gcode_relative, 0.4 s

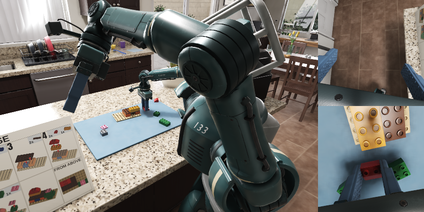R 227 -637 54, 1 0 -100, 38 -93 0, 30. L 433 96 451, 39 49 -78, 28 -87 -41, 110. Base. Camera 300 500 646, -13 -88 -46, -99 14 1

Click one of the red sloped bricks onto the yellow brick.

T1 G91 G1 X39.7 Y7.8 Z50.5 A0.0 B0.0 C0.0 S0.1
